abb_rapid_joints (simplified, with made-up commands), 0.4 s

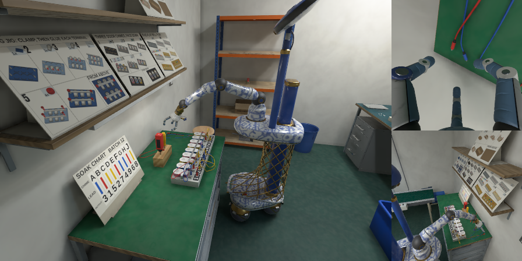R joints -24 63 -14 65 -6 23 -63, 767 157 100, 55 -6 -83, 3 100 -6, 82, tips 0 -55 147, 39 22 146, -41 24 147. Torso joints 589. Base. Camera 118 1664 837, 24 -87 -43, -96 -27 0
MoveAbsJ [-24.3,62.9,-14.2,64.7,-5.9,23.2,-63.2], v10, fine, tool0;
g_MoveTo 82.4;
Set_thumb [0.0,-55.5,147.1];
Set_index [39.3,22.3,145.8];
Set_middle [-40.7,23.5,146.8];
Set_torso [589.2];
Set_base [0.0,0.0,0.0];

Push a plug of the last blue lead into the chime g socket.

MoveAbsJ [-24.1,62.6,-15.0,64.7,7.7,23.5,-40.3], v30, fine, tool0;
g_MoveTo 49.0;
Set_thumb [0.0,-39.7,141.6];
Set_index [22.4,13.1,132.4];
Set_middle [-23.4,13.3,132.6];
